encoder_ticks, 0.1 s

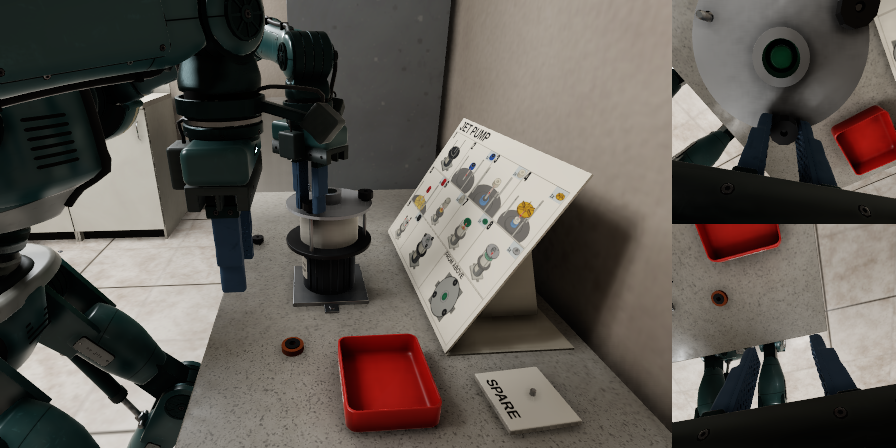R joints 114 62 -98 116 -75 96 -128, 392 -267 216, 0 1 -100, 1 -100 -1, 50. L joints 109 9 -103 83 110 -83 116, 462 -20 183, 1 0 -100, 71 -70 1, 25. Torso joints 328. Base. Camera 462 -614 404, 6 92 -40, 100 -6 0
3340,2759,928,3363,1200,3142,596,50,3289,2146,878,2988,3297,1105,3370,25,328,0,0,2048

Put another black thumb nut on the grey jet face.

3340,2758,929,3362,1201,3143,596,50,3274,2147,893,2986,3282,1091,3052,0,327,0,0,2048
